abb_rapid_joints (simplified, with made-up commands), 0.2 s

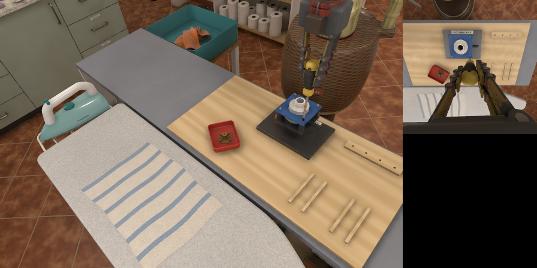R joints 1 3 23 89 1 65 17, 574 -5 287, 0 1 -100, 32 95 1, 31. Torso joints 243. Camera 1192 33 747, -56 -35 -75, -41 90 -12
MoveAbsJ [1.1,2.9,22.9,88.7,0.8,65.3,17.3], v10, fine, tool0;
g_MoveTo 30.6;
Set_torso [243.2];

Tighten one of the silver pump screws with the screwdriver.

MoveAbsJ [0.8,2.8,23.0,89.0,0.7,65.1,48.2], v10, fine, tool0;
g_MoveTo 21.7;
